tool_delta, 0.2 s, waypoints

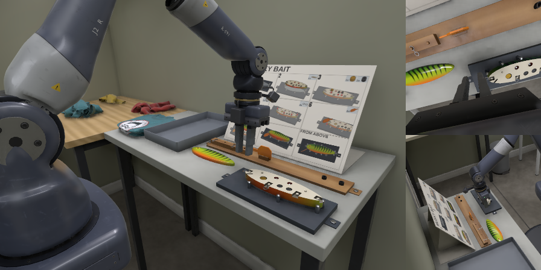R 95 258 599, -7 99 -8, 68 -1 -74, 22. Base. Camera 332, -2 33 94, 100 6 0

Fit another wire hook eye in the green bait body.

R529454498501506498500 B500500500
